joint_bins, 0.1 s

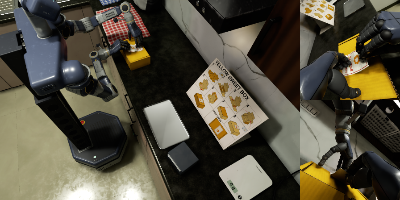R joints -40 32 -49 67 -76 -89 90, 462 169 115, 88 -7 -47, 47 -3 88, 0, tips 15 41 124, 20 51 125, 4 52 125, -12 46 121, -28 50 109. L joints 42 61 -57 75 79 -94 -53, 519 204 99, -7 8 -99, -22 97 10, 69, tips 15 -4 124, 20 -88 125, 5 -88 125, -13 -89 122, -27 -91 108. Torso joints 598. Base. Camera 114 -841 1067, 25 48 -84, 89 -46 0

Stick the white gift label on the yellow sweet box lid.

128 128 128 127 128 128 128 1 128 125 129 128 130 129 128 130 128 128 128 128 128 129 128 128 128 128 128 128 128 128 188 128 128 128 128 128 128 128 128 128 128 128 128 128 128 128 128 128 128 128
